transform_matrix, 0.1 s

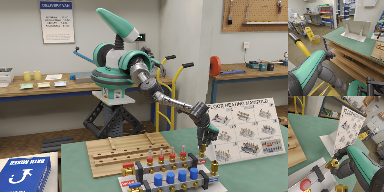R 42 -780 145, -1 3 -100, 97 26 0, 24, tips 15 26 124, 24 66 125, 7 64 125, -10 43 56, -22 42 51. L 336 21 263, -39 -38 -84, -66 75 -3, 96, tips 15 12 123, 21 -106 124, 4 -106 125, -13 -107 122, -28 -104 102. Base. Camera -765 -1533 724, 51 80 -31, 84 -54 1
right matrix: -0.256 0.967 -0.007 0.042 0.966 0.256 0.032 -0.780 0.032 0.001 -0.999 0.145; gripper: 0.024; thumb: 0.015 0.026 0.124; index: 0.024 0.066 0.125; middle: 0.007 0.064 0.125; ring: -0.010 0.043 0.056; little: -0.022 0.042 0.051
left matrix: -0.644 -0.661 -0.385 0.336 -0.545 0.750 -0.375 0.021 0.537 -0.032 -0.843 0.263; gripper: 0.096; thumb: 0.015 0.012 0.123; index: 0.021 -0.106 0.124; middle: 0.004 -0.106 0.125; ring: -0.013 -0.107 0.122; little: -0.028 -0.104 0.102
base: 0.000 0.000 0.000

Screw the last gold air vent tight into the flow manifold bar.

right matrix: -0.222 0.975 -0.006 0.041 0.975 0.222 0.032 -0.779 0.033 0.001 -0.999 0.139; gripper: 0.010; thumb: 0.018 0.047 0.118; index: 0.022 0.054 0.122; middle: 0.006 0.055 0.121; ring: -0.011 0.042 0.056; little: -0.021 0.042 0.051
left matrix: -0.644 -0.661 -0.386 0.336 -0.545 0.750 -0.375 0.022 0.537 -0.032 -0.843 0.263
